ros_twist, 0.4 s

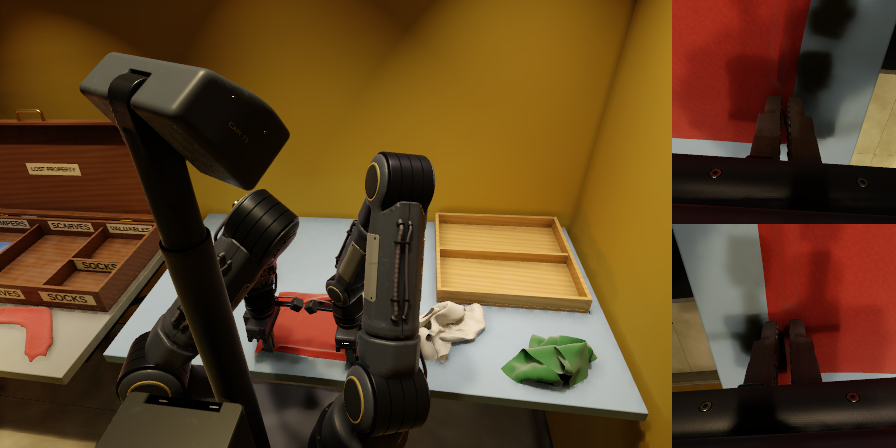R 311 -101 793, 0 0 -100, 100 -1 0, 8. L 317 106 793, 0 0 -100, -100 1 0, 5. Base. Camera -358 -233 1634, 81 17 -56, 16 -98 -7

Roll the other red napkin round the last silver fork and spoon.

right_twist: {linear: {x: 0.002, y: 0.000, z: 0.000}, angular: {x: 0.00, y: 0.00, z: 0.00}}
right_gripper: {position: 0.007}
left_twist: {linear: {x: 0.000, y: 0.000, z: 0.000}, angular: {x: 0.00, y: 0.00, z: 0.00}}
left_gripper: {position: 0.007}
cmd_vel: {linear: {x: 0.000, y: 0.000}, angular: {z: 0.000}}
